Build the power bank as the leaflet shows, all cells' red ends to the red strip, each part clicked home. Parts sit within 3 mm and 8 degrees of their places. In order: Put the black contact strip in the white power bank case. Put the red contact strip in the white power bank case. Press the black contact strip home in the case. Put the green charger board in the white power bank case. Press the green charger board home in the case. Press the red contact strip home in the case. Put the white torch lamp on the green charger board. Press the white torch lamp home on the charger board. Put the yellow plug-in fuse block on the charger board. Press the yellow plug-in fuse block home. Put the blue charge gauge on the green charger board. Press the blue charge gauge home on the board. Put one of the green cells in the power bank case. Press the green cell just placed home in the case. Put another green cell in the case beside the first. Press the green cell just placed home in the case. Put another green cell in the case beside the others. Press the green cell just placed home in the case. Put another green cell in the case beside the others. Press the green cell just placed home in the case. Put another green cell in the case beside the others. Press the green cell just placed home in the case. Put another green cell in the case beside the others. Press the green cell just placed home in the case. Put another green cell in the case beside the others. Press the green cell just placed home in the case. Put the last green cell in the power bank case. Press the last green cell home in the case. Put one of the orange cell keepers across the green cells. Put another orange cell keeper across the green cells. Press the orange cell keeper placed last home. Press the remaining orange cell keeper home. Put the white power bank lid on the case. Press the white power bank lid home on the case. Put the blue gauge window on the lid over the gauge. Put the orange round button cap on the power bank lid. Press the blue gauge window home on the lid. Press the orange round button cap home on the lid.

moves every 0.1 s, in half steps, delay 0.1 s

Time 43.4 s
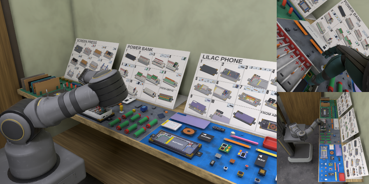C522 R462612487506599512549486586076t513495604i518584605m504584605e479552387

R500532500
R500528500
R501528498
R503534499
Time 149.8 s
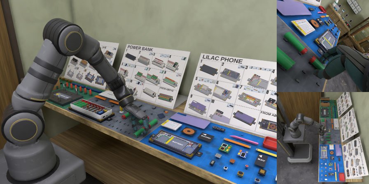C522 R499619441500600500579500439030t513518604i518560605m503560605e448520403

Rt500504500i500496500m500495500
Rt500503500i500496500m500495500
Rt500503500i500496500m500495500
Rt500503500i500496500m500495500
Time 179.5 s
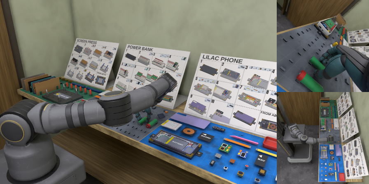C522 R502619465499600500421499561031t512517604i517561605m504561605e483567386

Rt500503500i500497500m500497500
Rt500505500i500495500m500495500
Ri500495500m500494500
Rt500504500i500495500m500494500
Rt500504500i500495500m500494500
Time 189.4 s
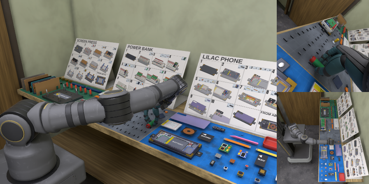C522 R512619458500600500420500560016t513525605i518553606m503554605e483566387

Rt500505498i500497499m500499499
Rt500508497i499495498m500498499
hold
R500494500t500508498i500494498m500497499
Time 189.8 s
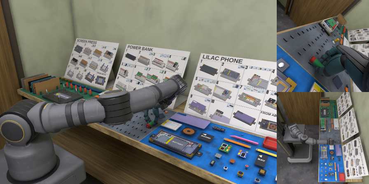C522 R512619458500600500420500560014t513526604i518552606m503553605e483566387

R500486500
R500472500
R500456500t501508498
R500456500
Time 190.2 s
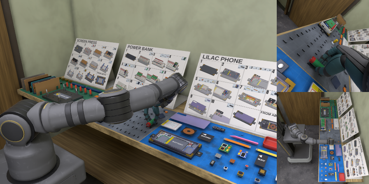C522 R512616458500600500420500560014t512526604i518552605m503553605e483565387

R500468500
hold
hold
hold
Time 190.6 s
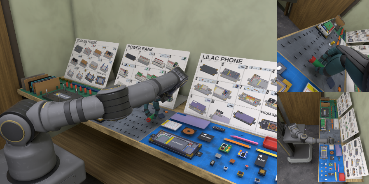C522 R512611458500600500420500560014t512526604i518552605m503553605e482563387

hold
R484476506498524495500e497480466
R468456515493550491500e488452441
R448454521488578488500
R434468527484594487500
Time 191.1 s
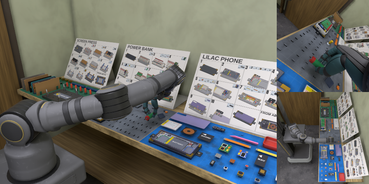C522 R510608459502600498427503569014t512526604i518552605m503553605e482560383

R428486530481602490500
R428494530480606491500
R428500530478606495500
R431500529479608498500e415390557
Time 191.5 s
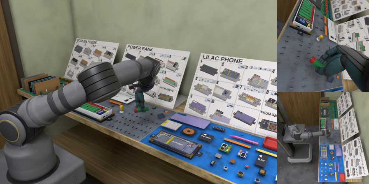C522 R499604463505599484476516596014t512526604i518552605m503553605e474542376

R430500531484608502500
R433498530490610502500
R432496528497610501500t502508498i499495499m500497499
R432496528504610495500
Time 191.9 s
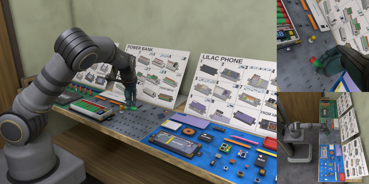C522 R486605468491596474536527589014t512526604i518552605m503553605e459524387

R431498525513608486500
R429498524516606477500e412468549
R429500524517604470500e440488550
R429502524514604467500e472508562
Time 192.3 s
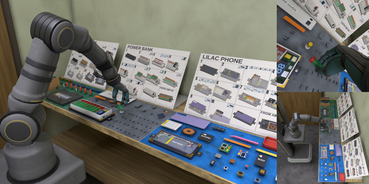C522 R474605473484598486583521552014t513526604i518552606m503552605e442516397

R430508527509606469500
R429510529504608476500
R428516530500610485500
R429518529499606493500
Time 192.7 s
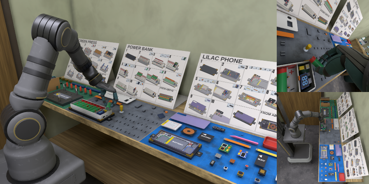C522 R463606477497600497600503494014t513526604i518552606m503552605e439519409

R440520523497590497500
R454522515498568499500
R473524508500542500500
R488524503
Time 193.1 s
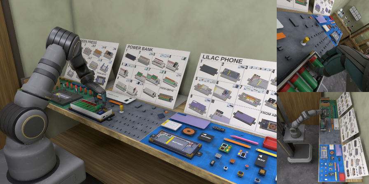C522 R452609482499600497582499443014t513526604i518552606m503552605e440529425

R497516501499508502500
hold
hold
hold
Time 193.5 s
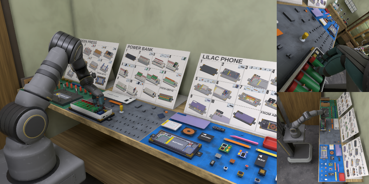C522 R450612482498600497577500436014t513526604i518552606m503552605e440532428

Rt500506499i500496499
R501498498t500502500i500498500m500499500
R501496498t500499500i500501500m500501500
R501494498502494501500t500499500i500501500m500502500
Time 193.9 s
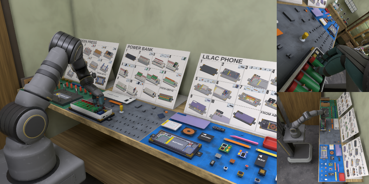C522 R450612482498600497577500436015t513525605i518553606m503552606e440532428

R507488503505470504500t500498500i500502500m500502500e505482478
R514484508508438508500t500497500i500503500m500503500e507464457
R521486511508406512500t500493500i500508500m500507500e509452437
R524492515507386514500t500489500i500512500m500511500e510448426
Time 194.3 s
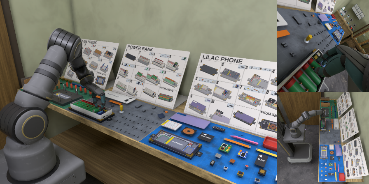C522 R451610483496600499588504453020t513523605i518555606m503555605e440529425

R526498515506378518500t500492500i500509500e513454423
R526500515503378519500i500505499e518466427
R522506514499392517500e524482443
R519514512499412513500
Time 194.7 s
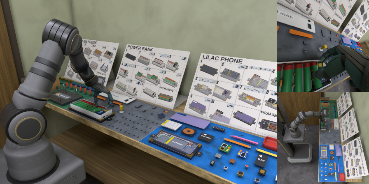C522 R455610486486599496597514521039t513514605i518565606m503565606e443522413

R512520507499444508500
R505522504
R502524501
R501526498
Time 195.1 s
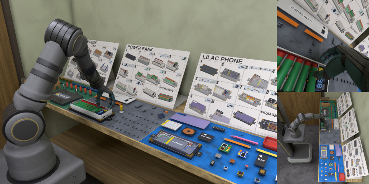C522 R457612487484598490585518550040t513513605i518566605m503566606e446522408

R501532498
R500536496t500501500
R499532497
R500526496t502504500
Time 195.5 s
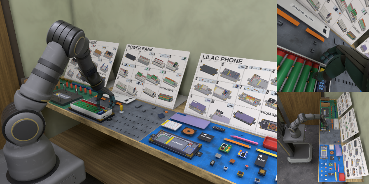C522 R457614487483598490584520550043t511510604i518566605m503566606e448523409

hold
Rt502505500
Rt502506500
Rt503507501
R500514496
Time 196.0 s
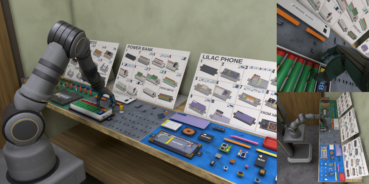C522 R457615487482598490584521550043t511510604i518566605m503566606e448523409

R500498496t503508501
R499482497t503508501
R499468497
R500464500t501504500
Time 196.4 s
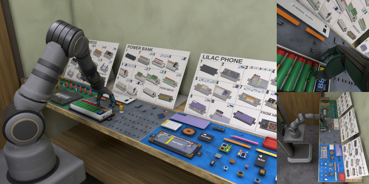C522 R457613487483598489584520550038t514515605i518566605m503566606e447522409

R501474498t499498500
Rt498496500
hold
hold
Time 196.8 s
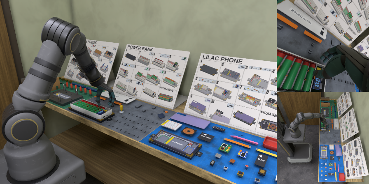C522 R457609487484598490585519550038t513515605i518566605m503566606e445520407

hold
hold
hold
hold
R502502501
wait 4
Rt500497500i499503501m500496498
Rt500490500i498511501m501483489
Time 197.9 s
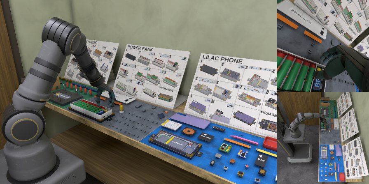C522 R457610487484598490585519550039t513514605i518566605m503566606e445520407

Rt500482500i496518500m501476476
Rt500480499i496518498m502477465
Rt500485498i497512497m501488470
Rm500497484
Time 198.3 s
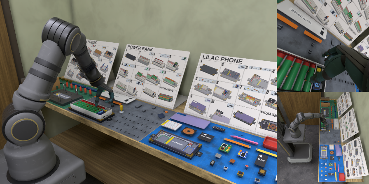C522 R457610487484598490585519550053t512497605i515584606m504541581e445520407

Rm501499493
hold
R503496503500498500500t501503501i500497501
R511488526503488497500t501508501i500492498m500500499
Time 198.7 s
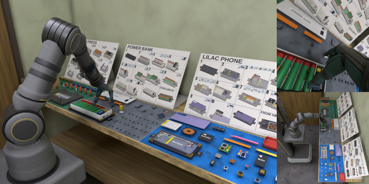C522 R457610487484598490585519550059t512490603i513587605m505537564e445520407

R520480556506478492500t500510497i500488491
R531482591511464485500t500512491i500489488e531534535
R537492611514454482500t500511487i500491488e539548547
R539516614516454483500t500511489i500490494e538558553
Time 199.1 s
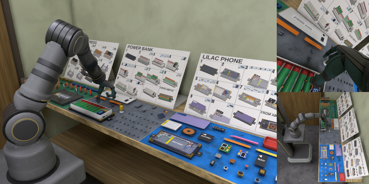C522 R460607494489599491579514559041t513501601i513573598m505537563e448523410

R534540599517458485500t500511494i501490498e532560553
R523556568513470490500t501511497i501495499e522552544
R513560540509482493500t501505499i501495500e515540532
R506542518t500502500i500496500e507524520
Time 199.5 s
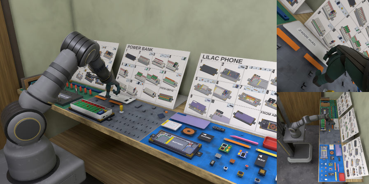C522 R465612512499600498563502577022t513515591i514562592m505537563e453533419

Ri500497500e502510510
R502506501t500501500
Rt500502500
Rt500505498i501494498m500500499
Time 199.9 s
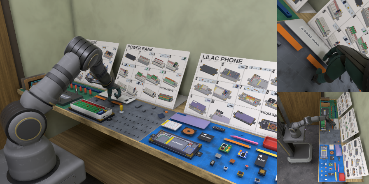C522 R466617514500600500561500579017t514517591i514558592m505537563e454536421

Rt500502500i500499500m500500499
R500508500i500501500m499500500
R500522500500498500500m500500501
R500528500
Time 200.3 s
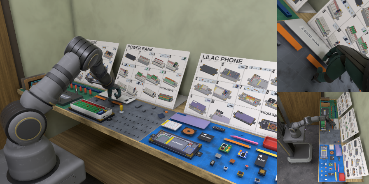C522 R466618514500600500561499579013t514521590i514557591m505536562e454536421

hold
R501508498
hold
hold
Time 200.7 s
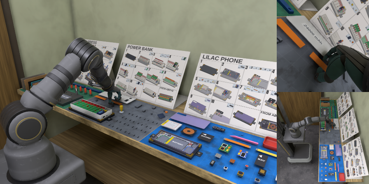C522 R466622514500600500560500580014t514520591i514558591m505536563e455537422

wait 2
Rt501503500i500498501
Rt501505500i500495501
hold
Rt500503500i501494500
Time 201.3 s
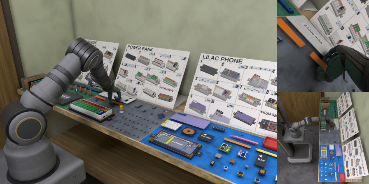C522 R466622514500600500560500580010t514523591i514555592m505536563e455537422

Rt500502500i501494500
Rt500502500i501494500
Rt500499499i500498498m500500499
Rt500502498i500497497m500500498
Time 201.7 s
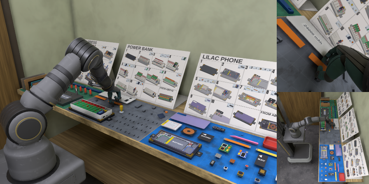C522 R466621514500600500560499580006t514525591i515551593m505536563e455537422

Rm500500497
R502494501t501505498i501496499m500500497
R502486501m500500497
R502474501m500500497
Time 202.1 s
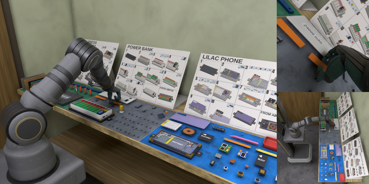C522 R466621514500600500560500580007t515525591i515551592m505537559e455537422

R500468500
R501474498m500500497
hold
hold
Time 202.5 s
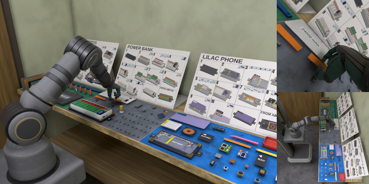C522 R466617514500600500560499580006t515525591i515551592m505537556e454535421

hold
hold
R485472483499500502500
R468450463501502503500
R441448429502504505500
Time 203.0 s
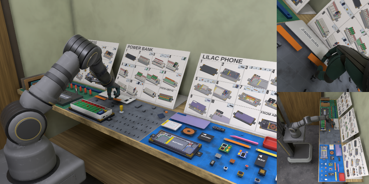C522 R465615513500600500560500580006t515525591i515551592m505537555e454534420

R422468402504506506500e448420428
R411488388504506506500e435424427
R413504392504504506500
R431524412502504505500
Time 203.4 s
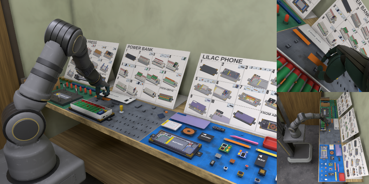C522 R452609498497600503562499578006t515525591i515551593m505537555e446522409

R452540438
R475534466500502504500
R489520485
hold
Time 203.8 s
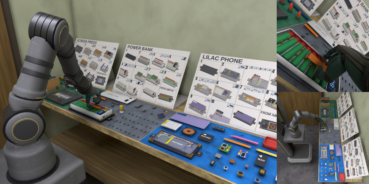C522 R444614488495600504564500577006t515525591i515551593m505537555e438516404

hold
hold
R502502501
R502506501498500499500
R504508502
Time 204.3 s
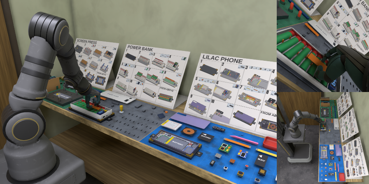C522 R444615487495600504564500577006t515525591i515551593m505537555e438516404

R502508501
hold
R501502498
R499502497
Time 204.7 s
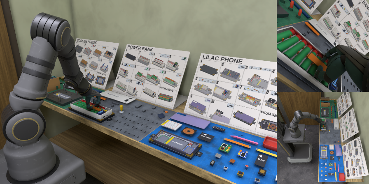C522 R444616487495600504564500577006t515525591i515551592m505537555e439517405

hold
R499502497
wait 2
Rt500502499i500496498m500501499
Rt500501500i500499500m500500499
Rt500499500i500501500m500499500
Rt500498500m500499501
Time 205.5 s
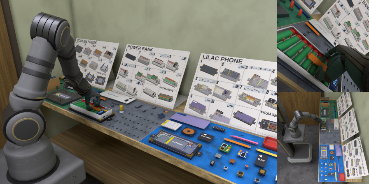C522 R444616487495600504564500577007t515525591i515551592m505537554e439517405

Rt500497500i500502500
Rt500497500i500503500
Rt499495500i499507500m500500501
Rt500498500m500500504
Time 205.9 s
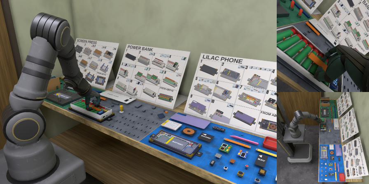C522 R444616487495600504564500577011t515522590i515554592m505536555e439517405

Ri499503499m500500505
Rt500501500m500500505
R500498500
R500492500m500501502
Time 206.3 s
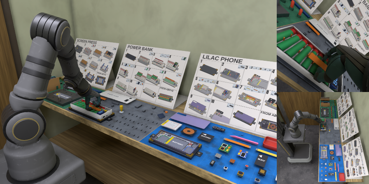C522 R444616487495600504564500577014t514520590i514558591m505536561e439517405

R500482500
R502468501
R502456510
R503456538499500497500
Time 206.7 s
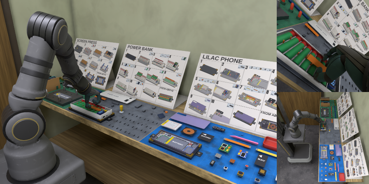C522 R444613487495600504564500577014t514520590i514558591m505537562e438516404

R501464574
R500478608497498497500
R502490629497498497500
R502498640497498497500
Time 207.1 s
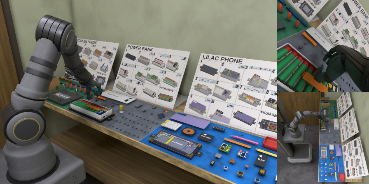C522 R444607500497600502563500577014t514520590i514558591m505537562e441519408

R502504640498498495500
R502522629498498495500e506596603
R501540609498498495500e496596592
R502556577
